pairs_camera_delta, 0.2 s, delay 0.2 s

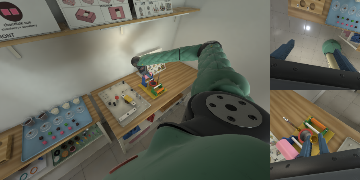R 147 -136 930, 66 52 54, -2 73 -68, 19. L -848 172 157, 0 68 73, 79 -45 42, 110. Base. Head -38 47. Camera 829, 0 -68 -73

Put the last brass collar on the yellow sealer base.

R: position x=+3 y=-17 z=+14 rotation rx=+0.5 ry=-5.5 rz=-6.1 grip=-19 | L: position x=+0 y=+0 z=+0 | base forward=+0 left=+0 turn_left=+0.0 | head pan=+0.1 tilt=+0.0
